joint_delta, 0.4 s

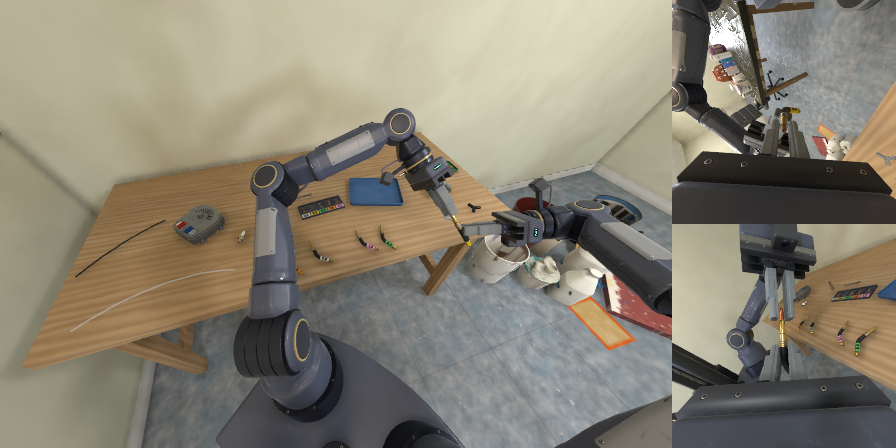R joints 10 50 25 66 35 95 -73, 489 -22 250, -49 85 -22, 77 30 -56, 12. L joints 32 59 90 77 -31 79 -169, 491 33 281, -14 -78 -60, 53 46 -72, 13. Torso joints 445. Camera 38 44 656, 54 37 -76, 56 -83 0

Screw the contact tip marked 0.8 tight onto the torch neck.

R500500500500500500500488 L501473464502539485648500
